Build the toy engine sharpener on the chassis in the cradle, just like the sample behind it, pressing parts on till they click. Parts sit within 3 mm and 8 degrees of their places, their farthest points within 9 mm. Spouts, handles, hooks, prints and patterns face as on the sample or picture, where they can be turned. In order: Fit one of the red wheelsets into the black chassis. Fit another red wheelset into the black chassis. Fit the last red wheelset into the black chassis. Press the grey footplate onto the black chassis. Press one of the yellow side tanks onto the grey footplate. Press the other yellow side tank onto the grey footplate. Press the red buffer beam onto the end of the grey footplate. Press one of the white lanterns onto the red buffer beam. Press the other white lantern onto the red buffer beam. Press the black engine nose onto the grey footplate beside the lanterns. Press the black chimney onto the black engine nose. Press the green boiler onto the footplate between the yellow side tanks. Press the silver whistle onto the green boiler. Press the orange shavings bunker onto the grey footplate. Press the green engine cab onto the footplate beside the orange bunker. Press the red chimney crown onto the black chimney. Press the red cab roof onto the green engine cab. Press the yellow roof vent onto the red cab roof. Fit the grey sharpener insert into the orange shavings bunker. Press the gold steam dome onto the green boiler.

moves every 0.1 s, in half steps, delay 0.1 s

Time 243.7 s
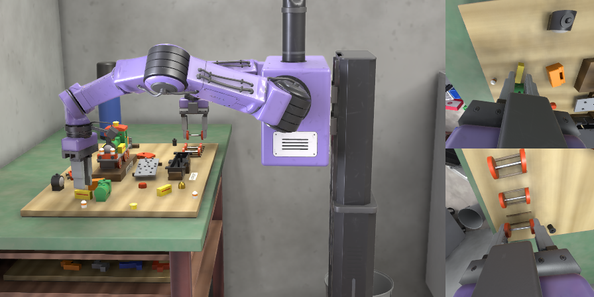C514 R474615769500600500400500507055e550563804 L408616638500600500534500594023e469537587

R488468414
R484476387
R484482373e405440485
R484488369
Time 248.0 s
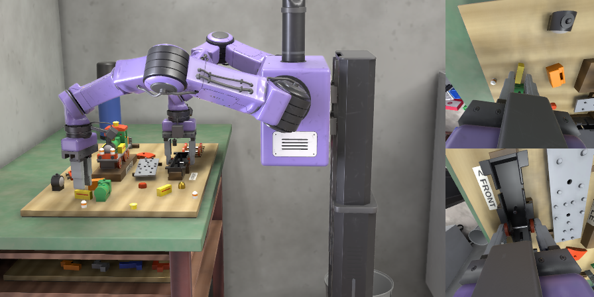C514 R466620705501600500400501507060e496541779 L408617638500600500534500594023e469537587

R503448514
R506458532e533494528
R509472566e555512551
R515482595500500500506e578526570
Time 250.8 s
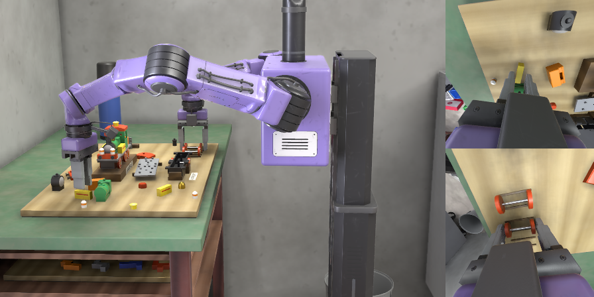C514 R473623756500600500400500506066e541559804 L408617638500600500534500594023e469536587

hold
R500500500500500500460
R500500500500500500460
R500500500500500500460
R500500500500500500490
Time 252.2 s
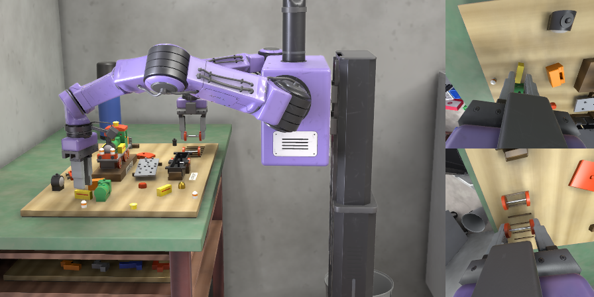C514 R473612752500600500400500506055e539555803 L408616638500600500534500594023e469536587

R480490369e386438458
R477496367498502500500e383440446
R479502367e385446434
R482506385e401462435
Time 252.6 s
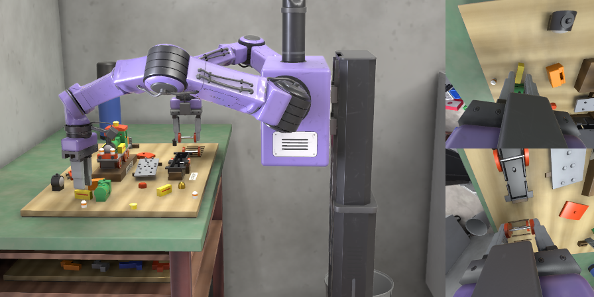C514 R469610731501600501400501507055e520544797 L408617638500600500534500594023e469537587

R486508413
R491508446
R495508476
R500506494
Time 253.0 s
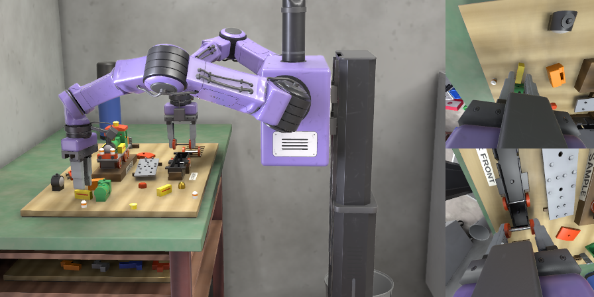C514 R467611714501600500400501507055e506539787 L408617638500600500534500594023e469536587

R500506500
hold
hold
hold
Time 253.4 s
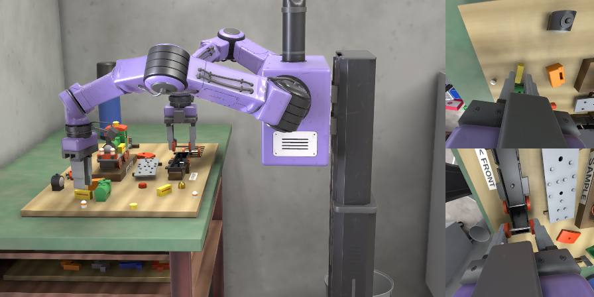C514 R467612714501600500400501507055e505539786 L408617638500600500534500594023e469536587

hold
R500504500
R498512500
R498522500
R500530500
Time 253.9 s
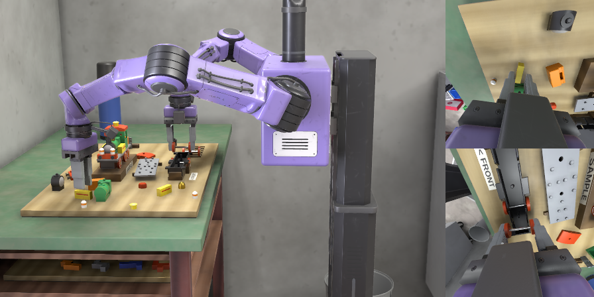C514 R467613714500600500400500507055e505539786 L408616638500600500534500594023e469536587

R500528500
R502524500
R500518500
R500516500
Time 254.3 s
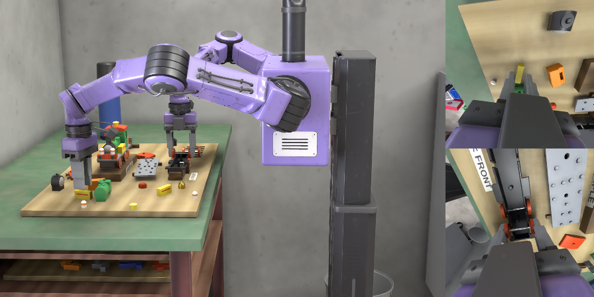C514 R466617714501600500400501507055e503541786 L408617638500600500534500594023e469536587

R500518500
R500520500
R500520500e496516502
R500514500
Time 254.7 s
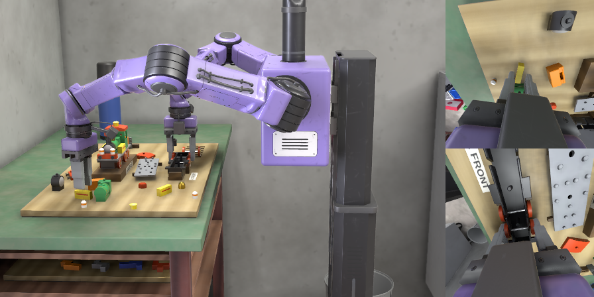C514 R467621714501600500400501507055e503542786 L408617638500600500534500594023e469536587

hold
hold
hold
R502502502500500500510
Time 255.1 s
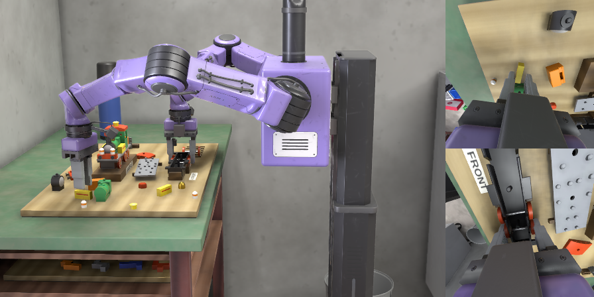C514 R466622713500600500400500507055e502544786 L408616638500600500534500594023e469537587

R500498502500500500505
R500484500
R500466500
R502454500
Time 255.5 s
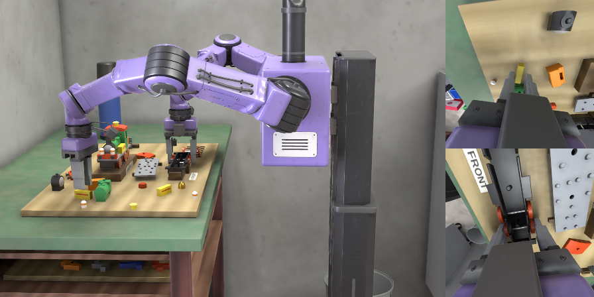C514 R466621714500600500400500507060e503544786 L408617638500600500534500594023e469537587

R502450502
R505456512
R506466532
R513480565e558516543
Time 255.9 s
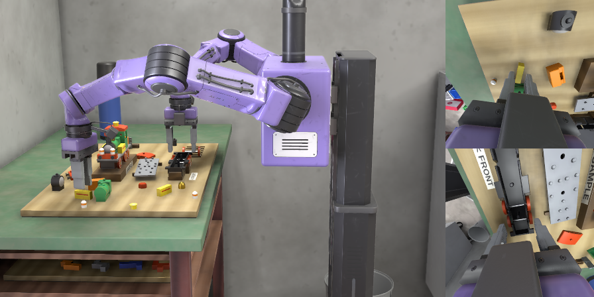C514 R467613715500600500400500507060e505540787 L408617638500600500534500594023e469537587

R521490595500500498506e583534560
R526498615e603546565
R526504617e607552557
R521508595502498500500e586550540
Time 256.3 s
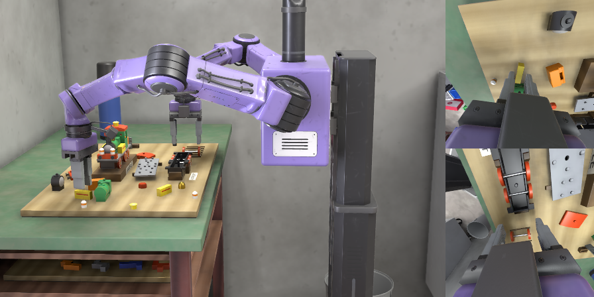C514 R470611731501600499400501507066e518544796 L408617638500600500534500594023e469536587

R513510565e557538523
R508512534e529520511
R503512514
R500510504
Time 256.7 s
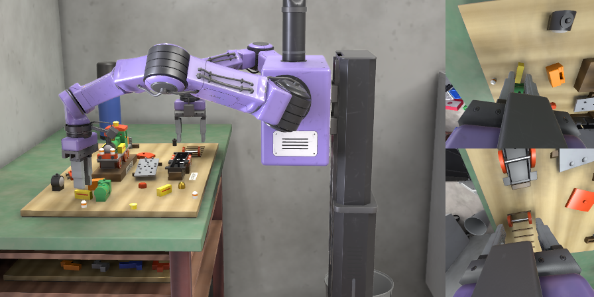C514 R472613742500600500400500506066e531551802 L408616638500600500534500594023e469536587

hold
hold
hold
R500510498
R502520498500502500500
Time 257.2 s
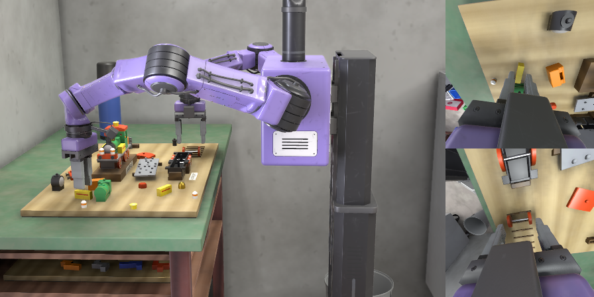C514 R472614742500600500400500506066e531552802 L408617638500600500534500594023e469536587

R502532498
R500536500
R500536500
R500530500
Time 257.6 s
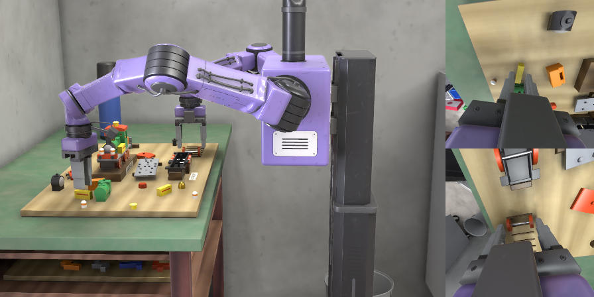C514 R472618742501600500400501507066e530552802 L408617638500600500534500594023e469536587

R500520500
R500512500
R500506500
hold
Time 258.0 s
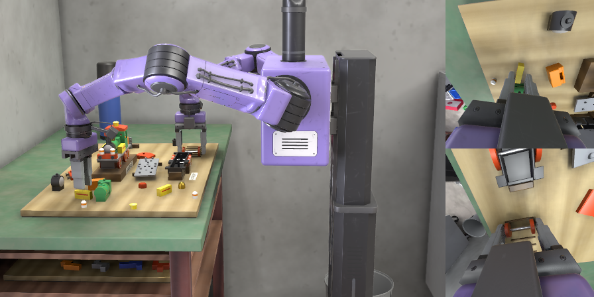C514 R472623742501600500400501507066e530553802 L408617638500600500534500594023e469536587

hold
R500500500500500500460
R500500500500500500460
R500500500500500500460
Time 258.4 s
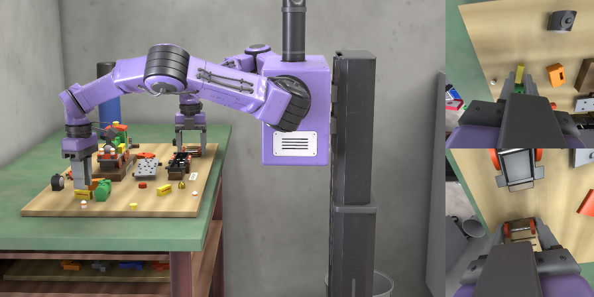C514 R472623742500600500400500507066e529553802 L408617638500600500534500594023e469536587

R500500500500500500490
R500496500500500500490
R500484500500500500490
R500466498
R500452490
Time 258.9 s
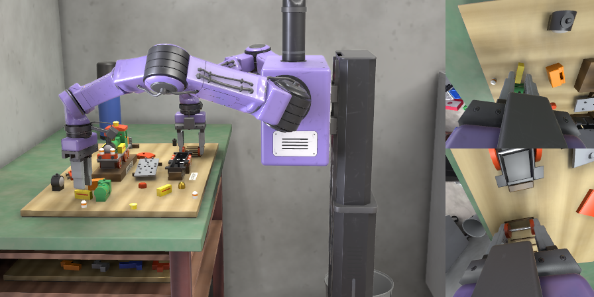C514 R472622742501600500400501507055e530553802 L408617638500600500534500594023e469536587

R499446476
R494448450
R488454426
R486464409
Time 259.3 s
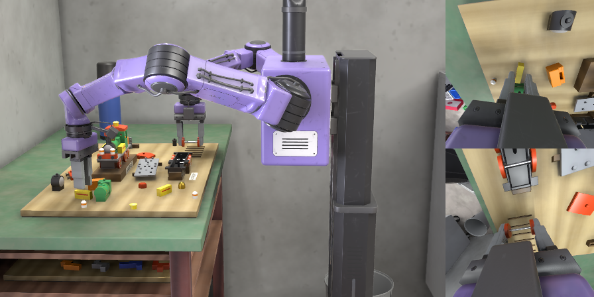C514 R472614738500600500400500507055e528549800 L408616638500600500534500594023e469536587

R485472403e420452452
R487480403e421460448
R487486403e423466442
R487492403e425466436
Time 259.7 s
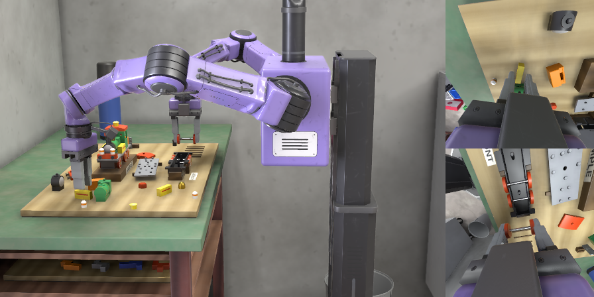C514 R470608722501600501400501507055e513540792 L408617638500600500534500594023e469537587

R485498403e427472432
R485502403e430476427
R487506403e434482425
R487510403e438488421
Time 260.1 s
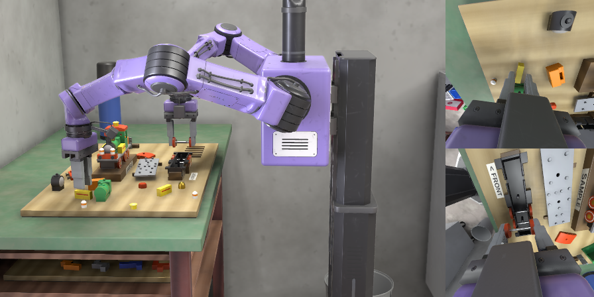C514 R467607705501600501400501507055e500534780 L408616638500600500534500594023e469536587

R488512409e446492423
R488516426e457502438
R492518450
R495520474
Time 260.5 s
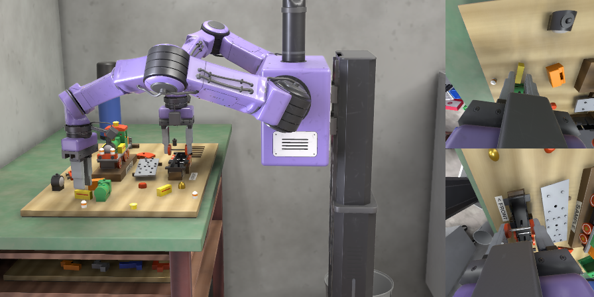C514 R465609689501600501400501507055e490532766 L408617638500600500534500594023e469537587

R498520492
R500516500
R500510500
hold
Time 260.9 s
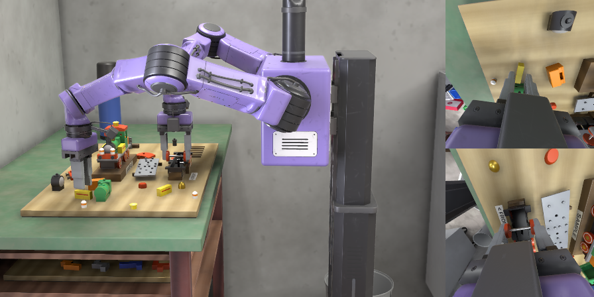C514 R465612686501600500400501507055e488534763 L408617638500600500534500594023e469536587

R500502500
hold
hold
R500504500
R500510500500502500500
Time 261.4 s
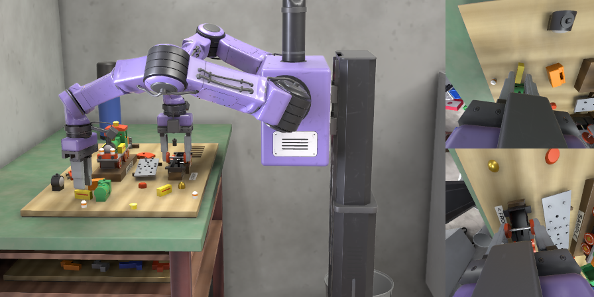C514 R465613686501600500400501507055e488534763 L408617638500600500534500594023e469537587

R500518500
R500524500
R502524500
R500520500
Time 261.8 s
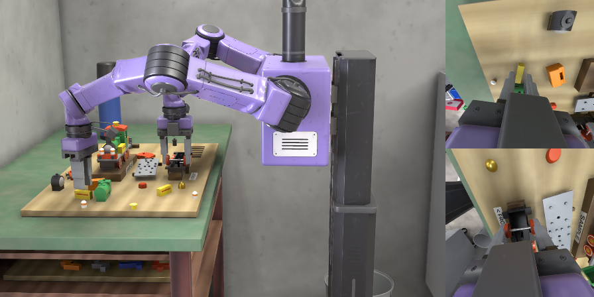C514 R465616686501600500400501508055e487535763 L408617638500600500534500594023e469537587

R500516500
R500516500
R500518500
R500522500e494516502
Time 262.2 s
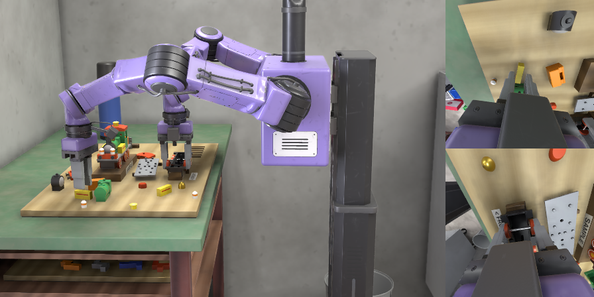C514 R465619686501600500400501508055e486537762 L408617638500600500534500594023e469536587

R502518500
R500514500
hold
hold
